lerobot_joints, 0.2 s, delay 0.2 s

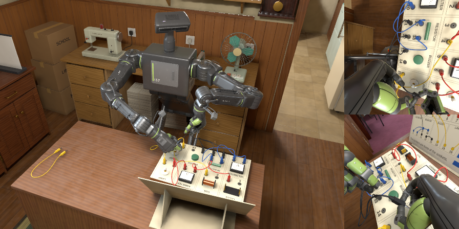R joints 82 1 -93 63 125 -50 20, 434 199 909, -70 37 -61, 63 72 -29, 1, tips 17 34 106, 19 57 107, 7 44 63, -10 42 56, -22 42 51. L joints 77 62 -62 113 103 -103 -171, 411 239 976, 35 -57 -75, 65 -43 63, 12, tips 15 -28 124, 15 -66 126, 6 -44 74, -10 -40 66, -21 -40 59. Torso joints 374. Base. Camera 1437 487 1827, -78 -25 -58, -32 95 1
{"right_j1.pos": 81.6, "right_j2.pos": 1.4, "right_j3.pos": -93.2, "right_j4.pos": 62.9, "right_j5.pos": 124.9, "right_j6.pos": -50.3, "right_j7.pos": 20.2, "right_grip.pos": 1, "right_thumb_x.pos": 17.3, "right_thumb_y.pos": 34.3, "right_thumb_z.pos": 105.9, "right_index_x.pos": 18.7, "right_index_y.pos": 56.6, "right_index_z.pos": 106.9, "right_middle_x.pos": 6.7, "right_middle_y.pos": 44.4, "right_middle_z.pos": 62.8, "right_ring_x.pos": -10.0, "right_ring_y.pos": 42.3, "right_ring_z.pos": 56.1, "right_little_x.pos": -21.8, "right_little_y.pos": 41.8, "right_little_z.pos": 51.2, "left_j1.pos": 76.8, "left_j2.pos": 62.3, "left_j3.pos": -62.0, "left_j4.pos": 113.3, "left_j5.pos": 102.9, "left_j6.pos": -102.5, "left_j7.pos": -170.7, "left_grip.pos": 13, "left_thumb_x.pos": 15.3, "left_thumb_y.pos": -27.7, "left_thumb_z.pos": 124.3, "left_index_x.pos": 14.9, "left_index_y.pos": -65.7, "left_index_z.pos": 125.6, "left_middle_x.pos": 6.3, "left_middle_y.pos": -43.8, "left_middle_z.pos": 74.5, "left_ring_x.pos": -10.1, "left_ring_y.pos": -40.1, "left_ring_z.pos": 66.1, "left_little_x.pos": -21.1, "left_little_y.pos": -39.5, "left_little_z.pos": 58.9, "t1.pos": 374.4, "forward.pos": 0.0, "left.pos": 0.0, "turn_left.pos": 0.0}

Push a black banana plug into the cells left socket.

{"right_j1.pos": 80.9, "right_j2.pos": 1.3, "right_j3.pos": -93.3, "right_j4.pos": 62.4, "right_j5.pos": 124.8, "right_j6.pos": -50.2, "right_j7.pos": 19.5, "right_grip.pos": 0, "right_thumb_x.pos": 18.6, "right_thumb_y.pos": 44.9, "right_thumb_z.pos": 100.3, "right_index_x.pos": 20.6, "right_index_y.pos": 46.4, "right_index_z.pos": 101.4, "right_middle_x.pos": 6.7, "right_middle_y.pos": 44.5, "right_middle_z.pos": 62.7, "right_ring_x.pos": -10.5, "right_ring_y.pos": 41.8, "right_ring_z.pos": 56.6, "right_little_x.pos": -21.1, "right_little_y.pos": 40.9, "right_little_z.pos": 51.9, "left_j1.pos": 75.1, "left_j2.pos": 58.8, "left_j3.pos": -64.9, "left_j4.pos": 115.3, "left_j5.pos": 98.8, "left_j6.pos": -98.6, "left_j7.pos": -165.8, "left_grip.pos": 12, "left_thumb_x.pos": 15.5, "left_thumb_y.pos": -27.1, "left_thumb_z.pos": 124.5, "left_index_x.pos": 15.3, "left_index_y.pos": -65.9, "left_index_z.pos": 125.5, "left_middle_x.pos": 6.2, "left_middle_y.pos": -44.1, "left_middle_z.pos": 74.4, "left_ring_x.pos": -10.2, "left_ring_y.pos": -40.4, "left_ring_z.pos": 65.8, "left_little_x.pos": -21.5, "left_little_y.pos": -39.6, "left_little_z.pos": 58.6, "t1.pos": 380.3, "forward.pos": 0.1, "left.pos": -0.1, "turn_left.pos": 0.0}
